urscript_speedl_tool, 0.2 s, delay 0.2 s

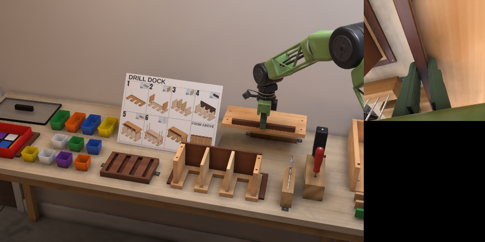R 326 1076 1689, 0 100 -1, 26 1 97, 13. Base. Camera 1224, 0 53 85, 100 -1 0

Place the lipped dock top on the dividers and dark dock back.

speedl(in_tool([0.004, -0.008, -0.244, 0.00, 0.00, 0.00]), a=5)
rq_move(254)
set_base([0.000, 0.000, 0.00])
